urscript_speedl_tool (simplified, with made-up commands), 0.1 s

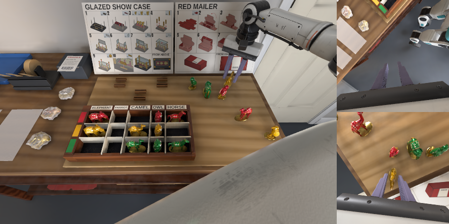R 274 464 548, 0 100 0, -82 0 57, 36. L -455 278 -2, 0 100 0, 80 0 -60, 32. Base. Head -25 53. Camera 519, 0 80 61, 100 0 0

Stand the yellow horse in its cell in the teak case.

right: speedl(in_tool([0.003, 0.002, 0.007, 0.00, 0.00, 0.00]), a=5)
right: rq_move(255)
left: speedl(in_tool([0.000, 0.000, 0.000, 0.00, 0.00, 0.00]), a=5)
left: rq_move(190)
set_base([0.000, 0.000, 0.00])
set_head([0.00, 0.00])
